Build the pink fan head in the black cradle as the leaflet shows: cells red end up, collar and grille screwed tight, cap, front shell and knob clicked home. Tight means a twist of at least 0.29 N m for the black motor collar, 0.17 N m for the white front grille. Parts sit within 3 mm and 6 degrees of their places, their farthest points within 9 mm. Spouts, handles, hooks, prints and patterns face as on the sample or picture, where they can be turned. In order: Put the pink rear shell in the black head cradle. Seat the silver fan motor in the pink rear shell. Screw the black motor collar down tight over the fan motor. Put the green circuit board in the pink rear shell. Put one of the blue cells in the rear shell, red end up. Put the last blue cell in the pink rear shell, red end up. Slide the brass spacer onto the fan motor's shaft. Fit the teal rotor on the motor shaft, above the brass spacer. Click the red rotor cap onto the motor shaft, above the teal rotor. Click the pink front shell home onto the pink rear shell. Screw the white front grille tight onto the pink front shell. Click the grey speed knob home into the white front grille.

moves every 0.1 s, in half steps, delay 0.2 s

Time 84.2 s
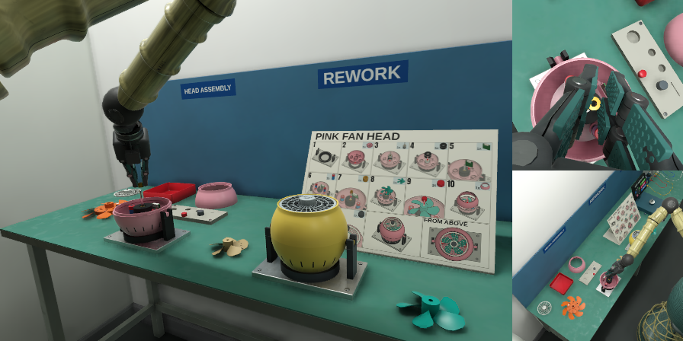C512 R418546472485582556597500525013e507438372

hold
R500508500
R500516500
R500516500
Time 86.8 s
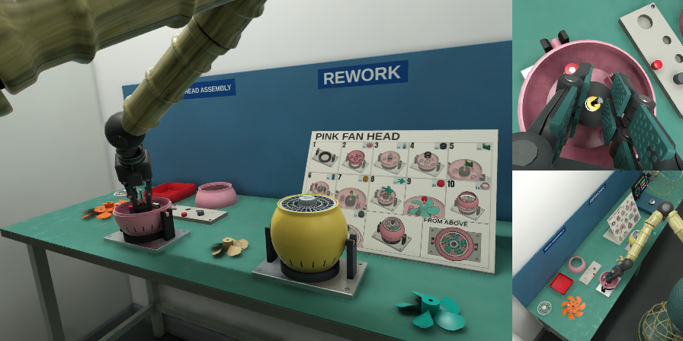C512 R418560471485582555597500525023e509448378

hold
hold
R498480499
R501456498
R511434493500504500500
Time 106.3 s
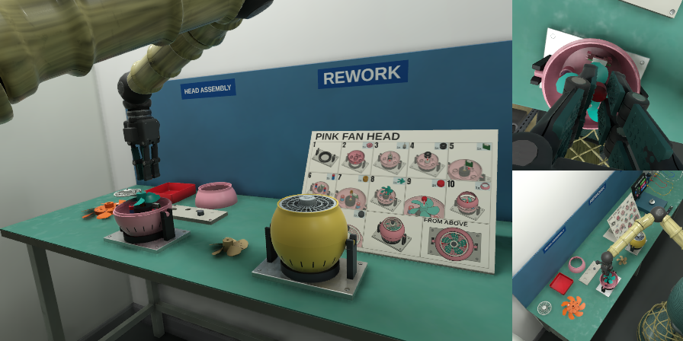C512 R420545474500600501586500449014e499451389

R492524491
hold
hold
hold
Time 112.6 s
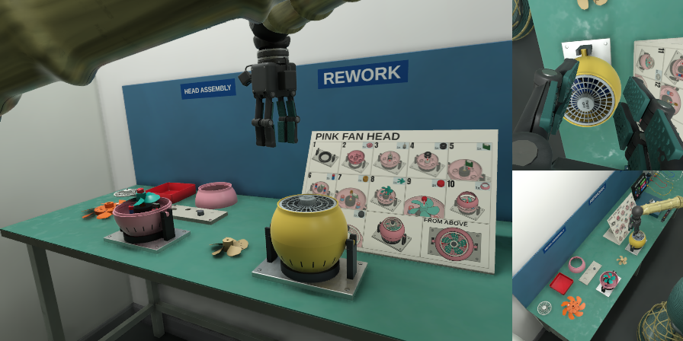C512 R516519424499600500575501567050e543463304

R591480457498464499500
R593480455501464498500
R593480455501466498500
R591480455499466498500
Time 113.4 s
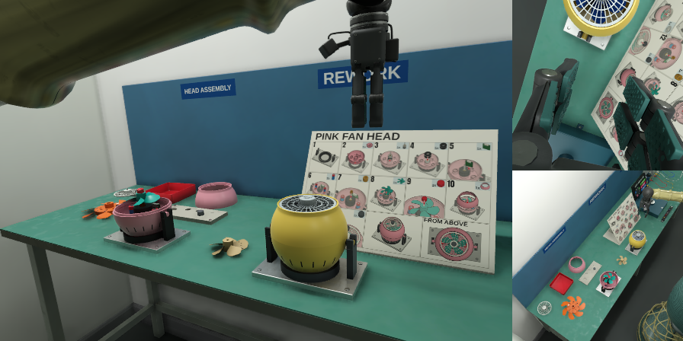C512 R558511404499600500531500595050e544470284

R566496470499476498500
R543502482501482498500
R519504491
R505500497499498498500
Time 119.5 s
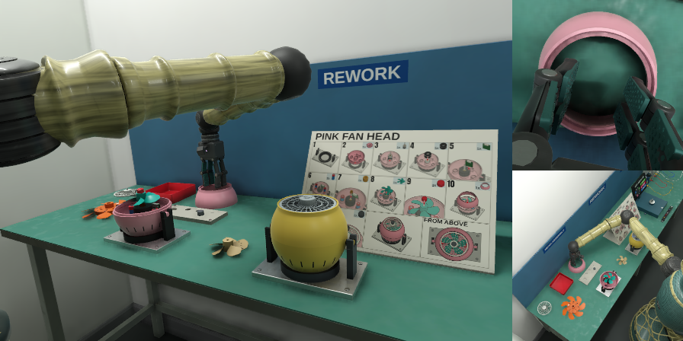C512 R459573544500600499422501563050e518487443

hold
R498502499500500500500
hold
hold
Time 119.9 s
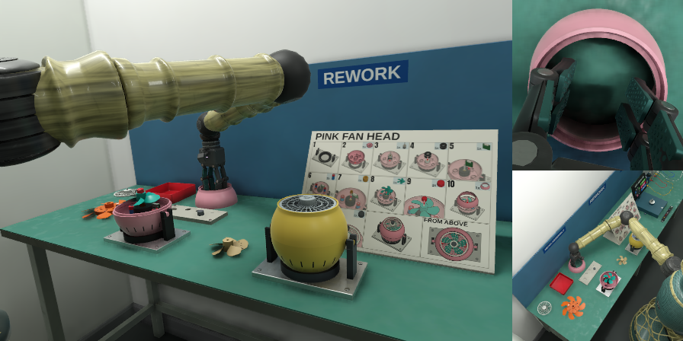C512 R460577544500600500423500564073e518488443

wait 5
R498496499
hold
R498498499
hold
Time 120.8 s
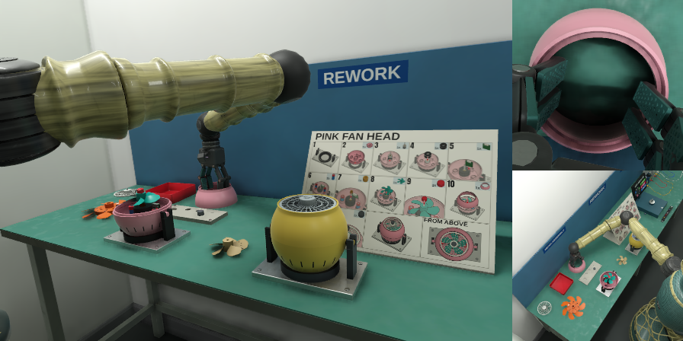C512 R459577544500600500423500564077e518488443

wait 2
R495482494
R491462487
R481446467
R470440449e522490469
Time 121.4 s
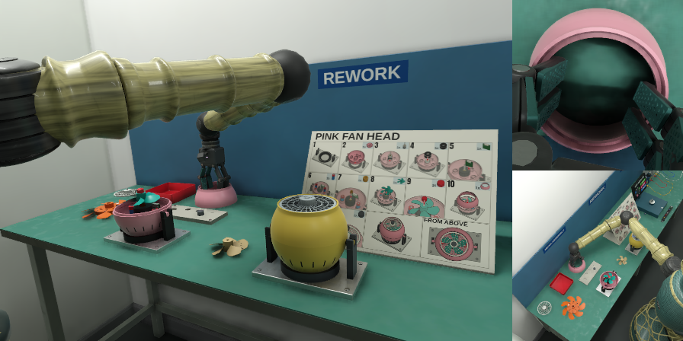C512 R459574544500600500423500564077e518487442

R463438436e522496469
R460440431
R459442429
R458444426
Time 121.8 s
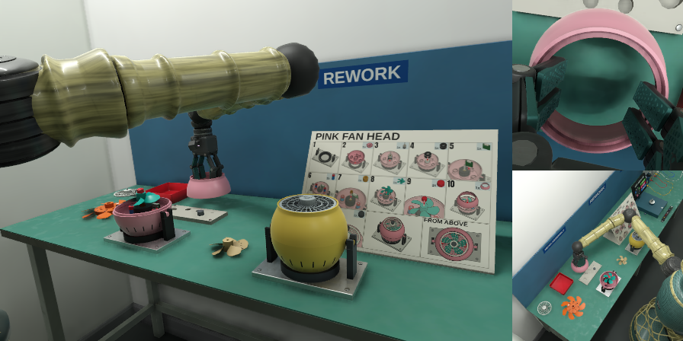C512 R453562532500600500423500564077e523485435

R456446424
R456448424
R454452423
R455454421
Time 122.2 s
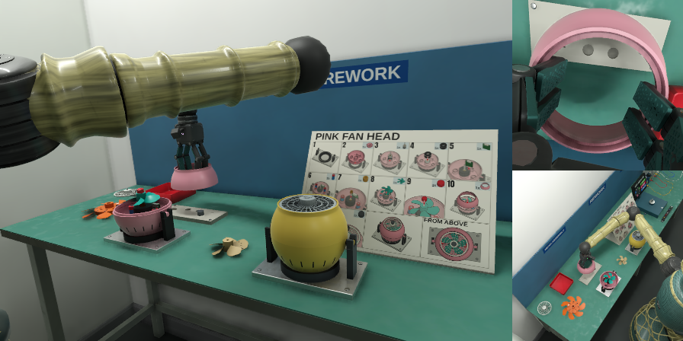C512 R444550516500600501423500564077e527483428

R454458419
R454460419
R452466418
R452472416
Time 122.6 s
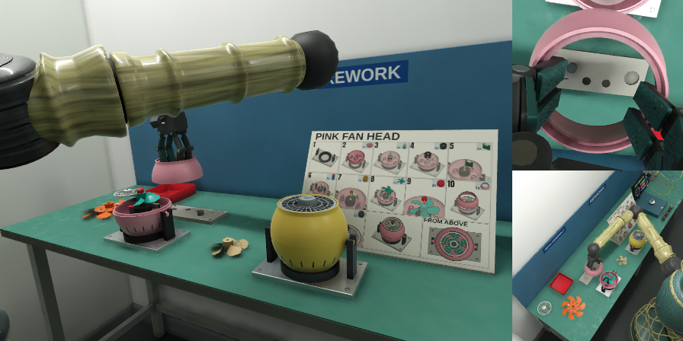C512 R434540499500600501423500564077e529481424

R451486414
R450502416e499502502
R458530426
R467552444
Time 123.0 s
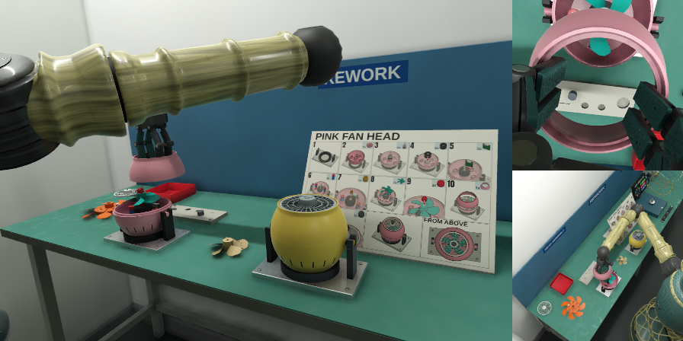C512 R424535481500600501423500564077e530480423

R481554467
R492544485
R497524495
hold
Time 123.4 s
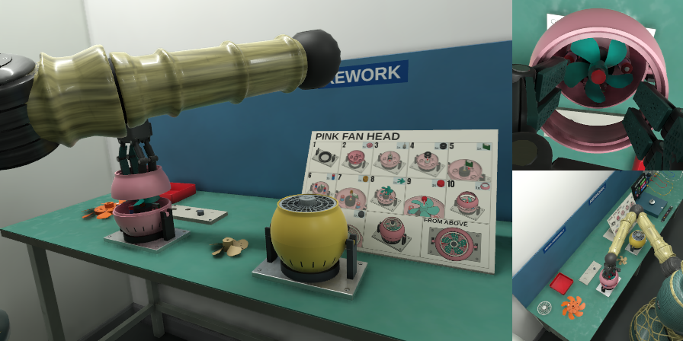C512 R419545471500600500423500564077e530483424

hold
R498512499
R496524499
R498524499
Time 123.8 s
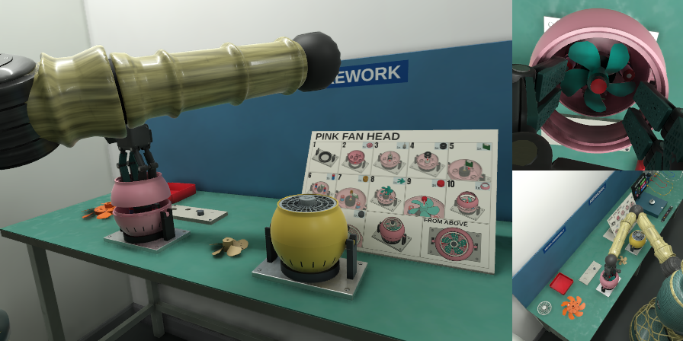C512 R418548471500600500423500564077e530483424

R498518499
R498514499
R498510499
R498506499
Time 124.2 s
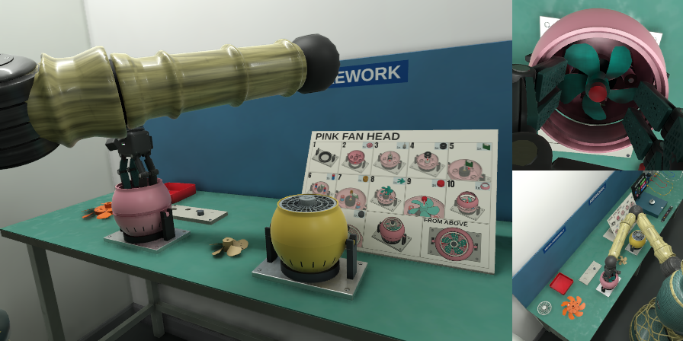C512 R418553471500600500423500564077e529484425

hold
hold
R498502499500500500490
R498502499500500500490
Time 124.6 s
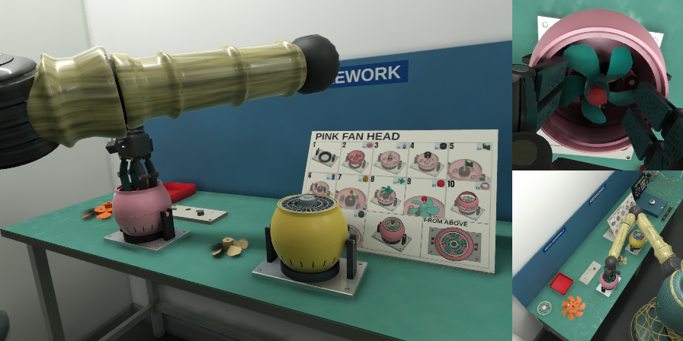C512 R418554471500600500423500564077e529484425

R499502498500500500490
R501500498500500500496
R500492500
R500480500
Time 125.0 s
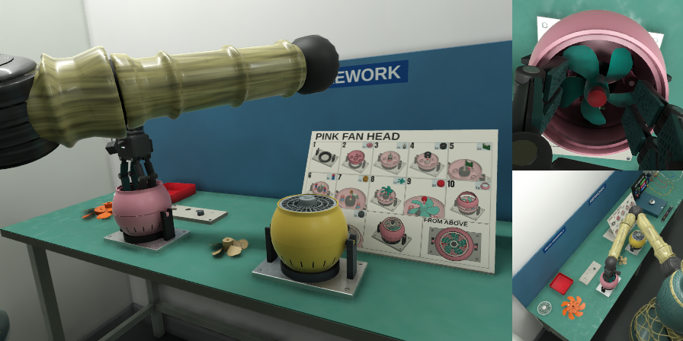C512 R418554470500600500423500564066e529484425

R498474499
R498472499
R498478499500500500534
R500490500
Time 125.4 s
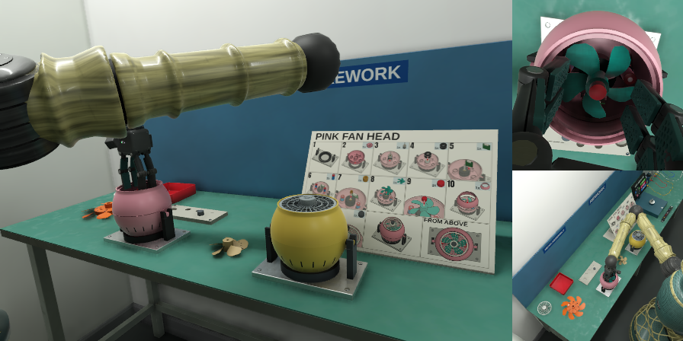C512 R418549470500600500423500564066e529483424

R500498500
hold
hold
hold
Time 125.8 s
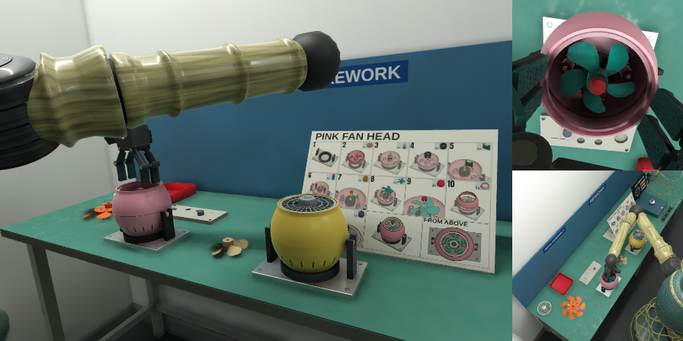C512 R418548471500600500423500564100e529483424

R498504499
R498512499
R500516500
R500516500
R498510499
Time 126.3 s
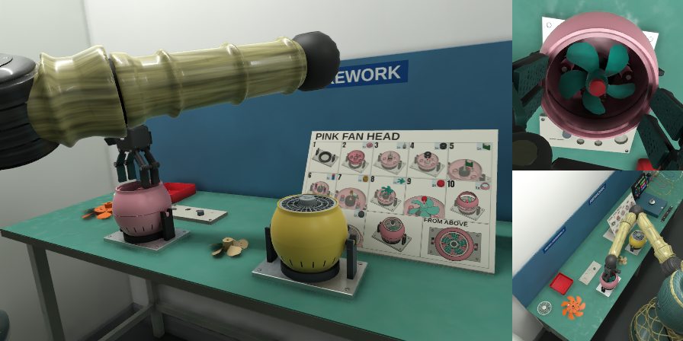C512 R418550471500600500423500564100e529483425

hold
R498504499500500500500
hold
hold
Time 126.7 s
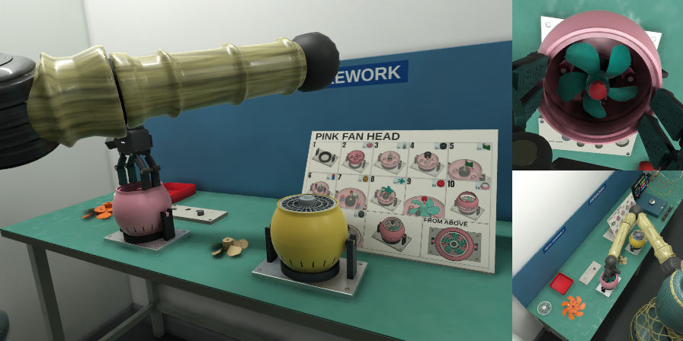C512 R418551471500600500423500564100e529483425

R498516499
R498526499
R498536499
R498544499
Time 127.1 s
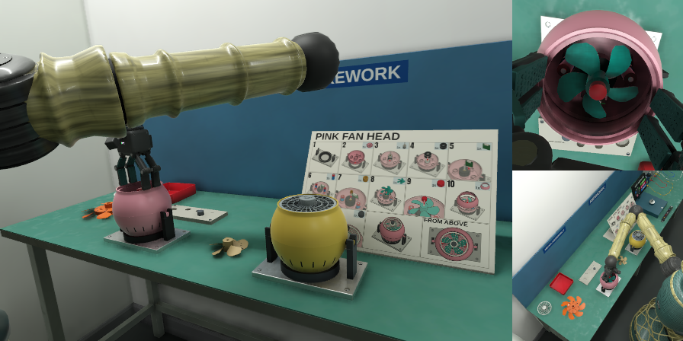C512 R418551471500600500423500564104e529483425

R498542499e499520504
R498538499
R498528499
R499516498
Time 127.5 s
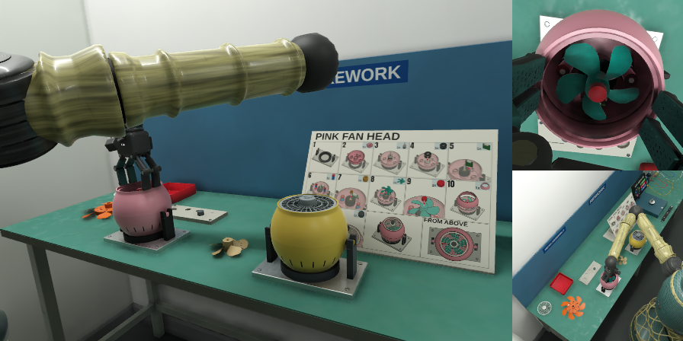C512 R418552471501600500423501564108e529484426

R499508498
R499502498
R498502499
hold
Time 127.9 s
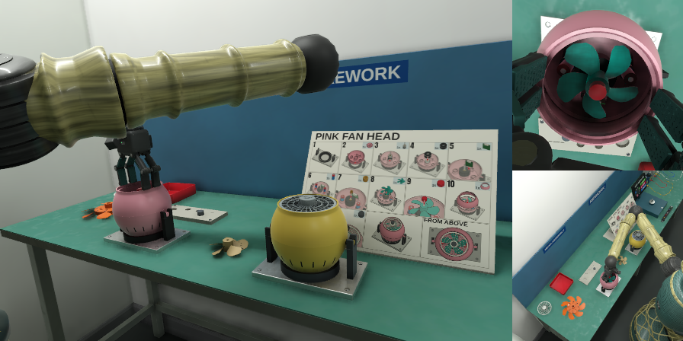C512 R418551471500600500423500564101e529484425

R498504499
hold
R498506499
R498514499
R498522499
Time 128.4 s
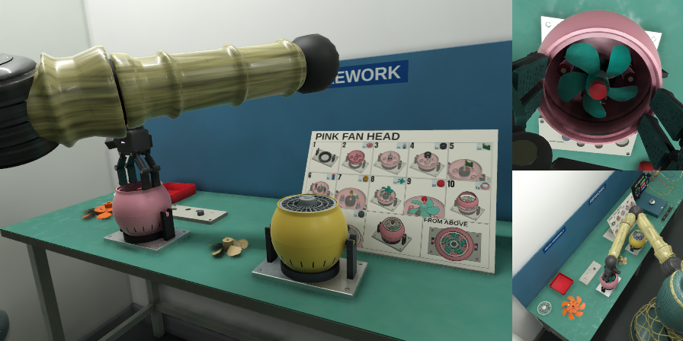C512 R418551471500600500423500564101e529484425

R498530499
R498538499
R498546499
R498550499
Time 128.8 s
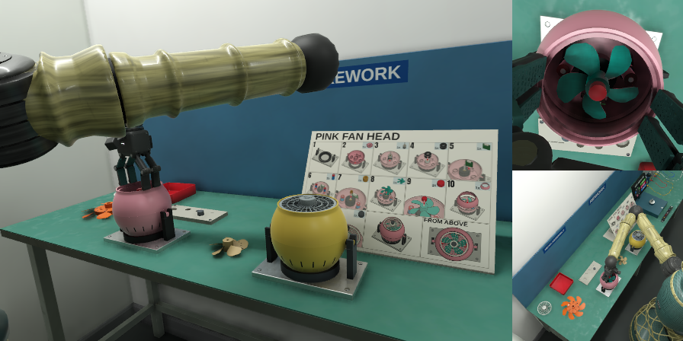C512 R418552471501600500423500564106e529484425

R500548500
R501544498
R501530498
R498516499
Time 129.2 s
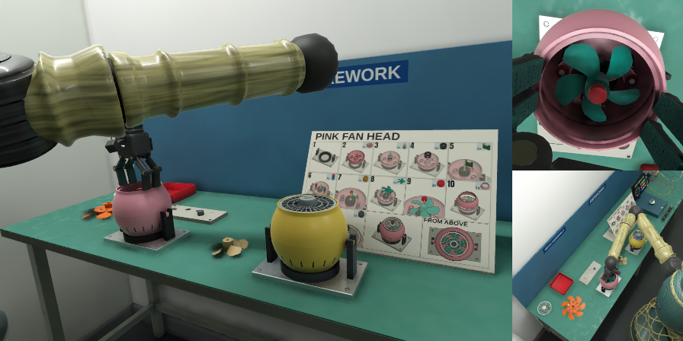C512 R418553471501600500423500564112e529484425

R498504499
R498498499
R498502499
hold
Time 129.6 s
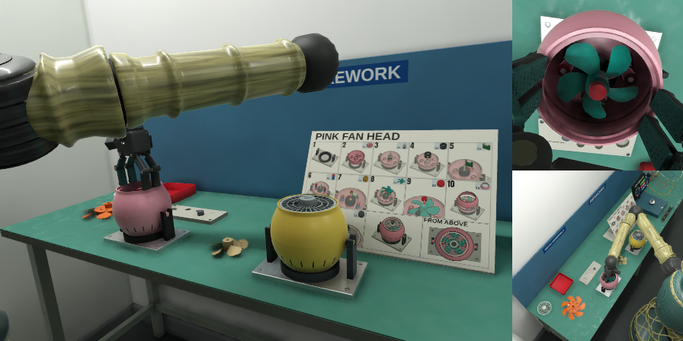C512 R418551471500600500423501564101e529484425

hold
R498484499
R496464505
R483458535500498500500
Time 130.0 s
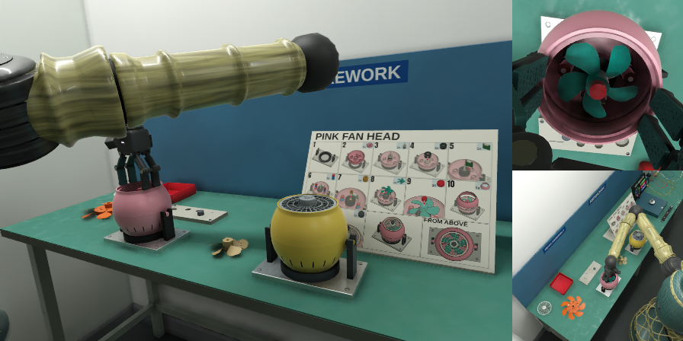C512 R418550471500600500423500564100e529483425

R465468567500498500460e462474557
R454484590500496500460e451478573
R454500597500496500460
R454506597502498501463
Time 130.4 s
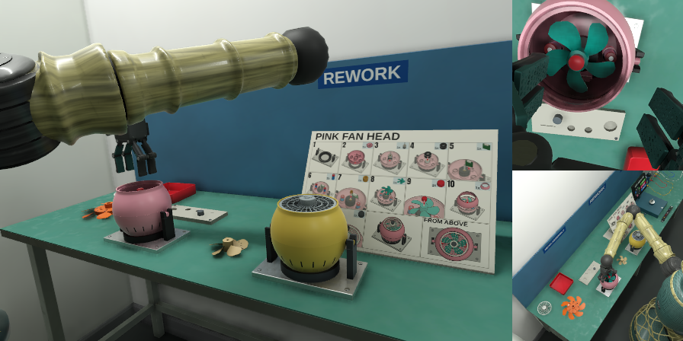C512 R412543483500600499422501562083e522478435

R454510597502496501500
R452514596
R454516597502496501500
R454518597e435500562
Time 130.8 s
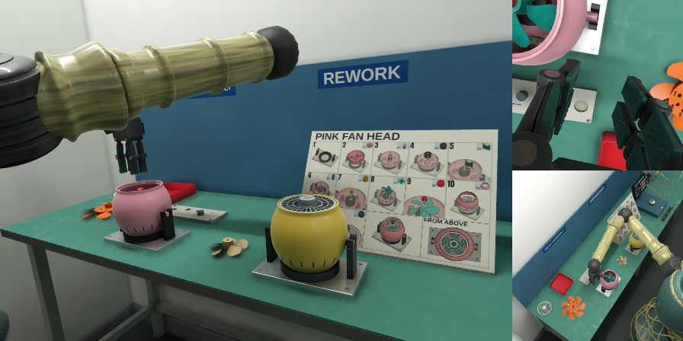C512 R402545505500600499420501560046e509474450

R454520597502498499500e433506561
R454520595502496499500
R454520595502496501500
R454522595502496501500
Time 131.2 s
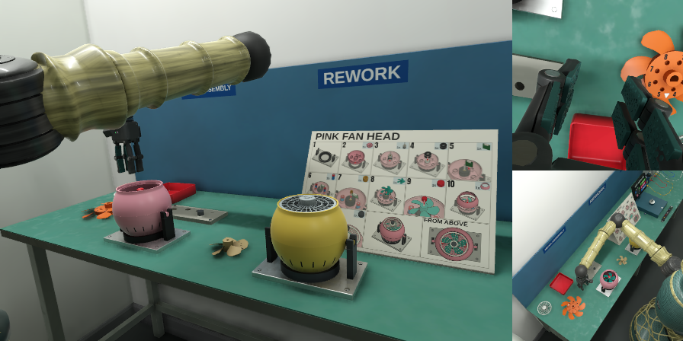C512 R392549526500600499419501558046e493474464

R454522595
R454522597502498501500
R454524595502496501500e421524547
R454526595504496499500
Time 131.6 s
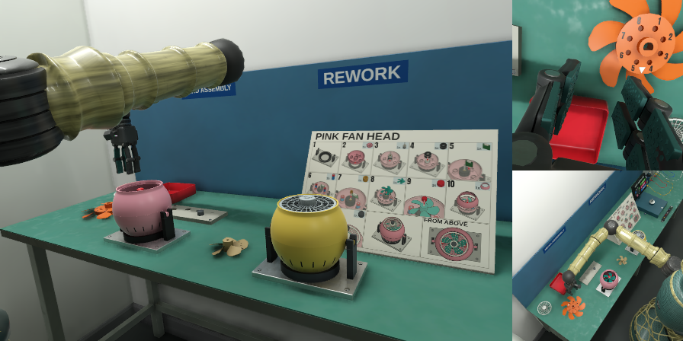C512 R382554546500600498417501556046e476476475

R454528595504496499500
R454526595
R454528595502498501500
R457530593502496501500
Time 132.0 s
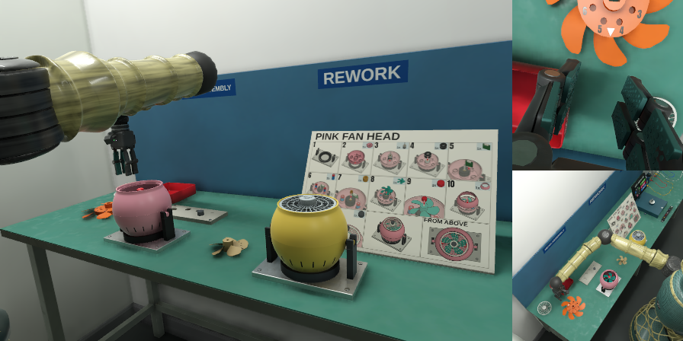C512 R371560567500600499416501554046e457481485

R457530593
R458532590504496499500
R460534584
R469532566502498499500
